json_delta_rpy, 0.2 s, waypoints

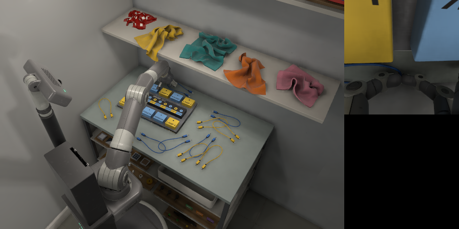R 804 437 7, 43 24 -87, -29 95 11, 0, tips 0 -12 158, 30 121 160, 0 8 161, -30 122 159. Base. Camera -233 -691 1381, 46 48 -74, 73 -69 0

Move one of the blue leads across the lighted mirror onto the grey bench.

{"arm": {"position": {"x": 0.1, "y": 0.2, "z": -1.3}, "rotation": {"roll": 0.4, "pitch": -0.4, "yaw": 0.2}, "thumb": {"thumb_x": 0.0, "thumb_y": 2.0, "thumb_z": -2.0}, "index": {"index_x": 0.0, "index_y": -1.0, "index_z": 0.0}, "middle": {"middle_x": 0.0, "middle_y": -7.0, "middle_z": -4.0}, "ring": {"ring_x": 0.0, "ring_y": -2.0, "ring_z": 1.0}}}
